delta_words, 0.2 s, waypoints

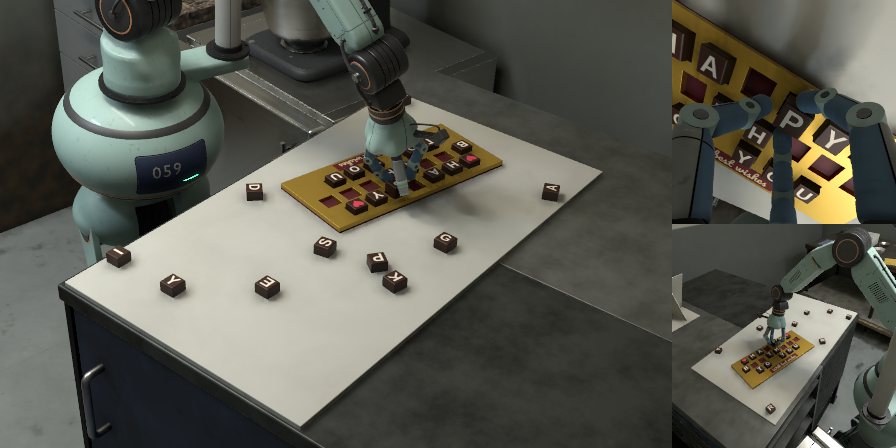R 142 995 1596, 21 96 18, -79 28 -55, 27, tips 0 -19 145, 20 9 146, -20 10 146. Base. Camera 1962, 2 56 83, 100 -3 0

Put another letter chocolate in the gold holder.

R down 7 tipaway 0 close 15t500499500i495499498m505499498 B500500500
